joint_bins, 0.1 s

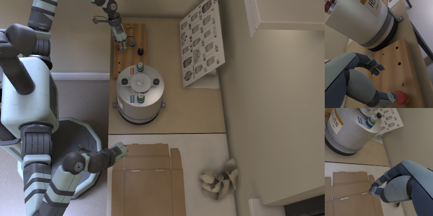R joints 159 78 67 133 78 -26 -60, 360 -263 1048, 0 0 -100, 83 56 0, 0, tips 13 37 104, 14 46 105, 5 37 57, -8 35 50. L joints 157 50 -16 107 -2 -39 -102, 416 353 869, -1 -1 -100, -42 91 0, 48, tips 12 -9 105, 20 -70 105, 5 -70 105, -8 -34 55. Torso joints 653. Base. Camera 372 -599 2264, 14 38 -91, 99 -14 9

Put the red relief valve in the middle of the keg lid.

128 128 128 128 128 128 128 1 128 128 128 128 128 128 128 128 128 128 128 128 125 133 127 126 126 133 128 154 128 128 128 128 128 128 128 128 128 128 128 128 128 128 128 128
